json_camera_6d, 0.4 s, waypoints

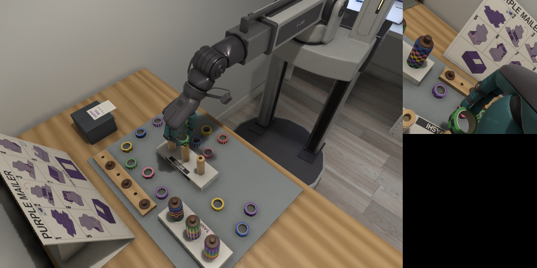R -56 9 817, 1 63 77, -78 48 -39, 31, tips 15 22 122, 24 68 123, 7 69 123, -8 29 64, -17 31 56. Base. Camera 805, -1 -64 -77
{"arm": {"position": [-0.056, 0.009, 0.817], "rotation": [0.621, 0.604, -0.500, -0.784, 0.483, -0.390], "gripper": 0.031, "thumb": [0.015, 0.022, 0.122], "index": [0.024, 0.068, 0.123], "middle": [0.007, 0.069, 0.123], "ring": [-0.008, 0.029, 0.064], "little": [-0.017, 0.031, 0.056]}, "base": [0.000, 0.000, 0.000]}

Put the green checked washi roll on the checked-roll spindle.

{"arm": {"position": [-0.003, 0.041, 0.798], "rotation": [0.695, 0.549, -0.465, -0.719, 0.540, -0.438], "gripper": 0.016, "thumb": [0.016, 0.035, 0.119], "index": [0.023, 0.063, 0.122], "middle": [0.006, 0.063, 0.121], "ring": [-0.008, 0.029, 0.063], "little": [-0.016, 0.031, 0.057]}, "base": [0.000, 0.000, 0.000]}
